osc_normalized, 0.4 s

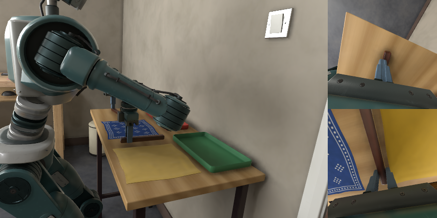R 287 -5 32, 1 0 -100, -3 -100 0, 20. L 329 526 35, 0 0 -100, 99 16 0, 0. Base. Camera 54 -825 376, 41 88 -24, 91 -40 7

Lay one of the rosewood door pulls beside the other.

[0.002, 0.006, 0.153, 0.000, 0.000, 0.000, 1.00, -0.003, 0.000, 0.153, 0.000, 0.000, 0.000, 0.99, 0.000, 0.000, 0.000]
